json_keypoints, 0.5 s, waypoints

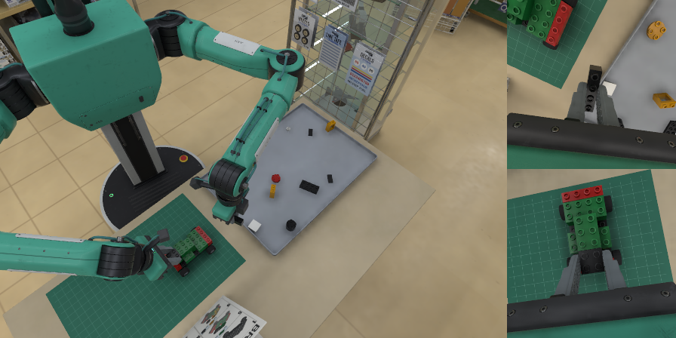R 615 -80 75, -7 49 -87, 99 15 1, 31. L 628 115 124, 0 1 -100, -48 88 0, 15. Base. Camera 977 -63 963, -45 32 -84, 56 83 1
{"right": {"points": [622.8, -139.0, 179.6, 589.8, -83.9, 75.0, 640.0, -76.3, 75.5]}, "left": {"points": [627.4, 113.9, 243.8, 619.7, 129.8, 123.8, 636.2, 99.5, 123.8]}, "base": [0.0, 0.0, 0.000]}

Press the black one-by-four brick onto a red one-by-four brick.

{"right": {"points": [622.8, -139.8, 179.6, 592.6, -84.0, 75.3, 637.0, -77.3, 75.7]}, "left": {"points": [600.4, 29.1, 228.3, 598.8, 39.2, 108.3, 602.1, 19.5, 108.3]}}
